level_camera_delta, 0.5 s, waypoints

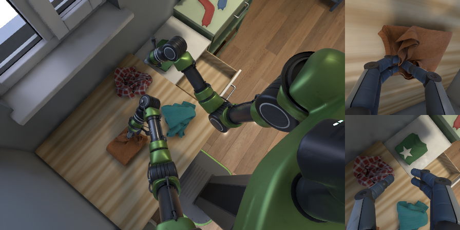R -49 910 552, -5 89 45, 95 -10 30, 35, tips 0 -27 146, 12 26 146, -12 26 147. L -171 1105 221, -23 94 -23, -60 -33 -73, 0, tips 0 6 141, 12 -8 144, -12 -8 144. Base. Camera 1918, 3 96 28, 100 -3 0

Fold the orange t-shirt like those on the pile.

R487515462475517506499t500499500i500500500m500500500 L503508505498499500500t500485492i500514494m500514494 B500500500
